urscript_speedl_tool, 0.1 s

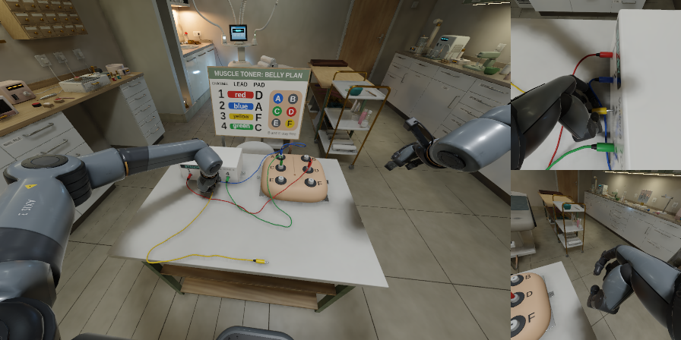R 415 333 403, -23 89 41, 83 -4 56, 9, tips 17 28 108, 26 64 108, 6 43 75, -13 40 66. L -183 563 535, 34 78 53, 81 -52 25, 0, tips 16 -35 108, 25 -56 109, 6 -45 63, -14 -43 56. Base. Head 6 42. Camera 590, 0 67 74, 100 0 0

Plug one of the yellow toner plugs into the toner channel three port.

speedl(in_tool([0.000, 0.000, 0.000, 0.00, 0.00, 0.00]), a=5) # right
rq_move(230) # right
set_thumb([0.000, 0.000, 0.000]) # right
set_index([0.000, 0.000, 0.000]) # right
set_middle([0.000, 0.000, 0.000]) # right
set_ring([0.000, 0.000, 0.000]) # right
speedl(in_tool([0.020, 0.009, -0.020, 0.00, 0.00, 0.00]), a=5) # left
rq_move(255) # left
set_thumb([0.000, 0.000, 0.000]) # left
set_index([0.000, 0.000, 0.000]) # left
set_middle([0.000, 0.000, 0.000]) # left
set_ring([0.000, 0.000, 0.000]) # left
set_base([0.000, 0.000, 0.00])
set_head([0.00, 0.00])
